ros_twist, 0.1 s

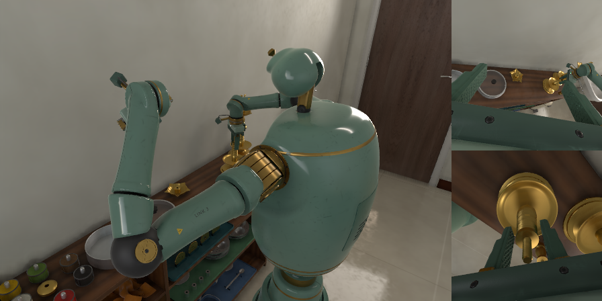R 533 -343 944, 1 0 -100, 82 -58 1, 39. L 381 295 1323, 72 -51 -47, -35 -85 38, 110. Base. Camera -266 792 1621, 54 -71 -45, -79 -61 2

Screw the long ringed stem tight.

right_twist: {linear: {x: 0.000, y: 0.000, z: 0.000}, angular: {x: 0.00, y: -0.02, z: 1.71}}
right_gripper: {position: 0.015}
left_twist: {linear: {x: 0.000, y: 0.000, z: 0.000}, angular: {x: 0.00, y: 0.00, z: 0.00}}
left_gripper: {position: 0.110}
cmd_vel: {linear: {x: 0.000, y: 0.000}, angular: {z: 0.00}}
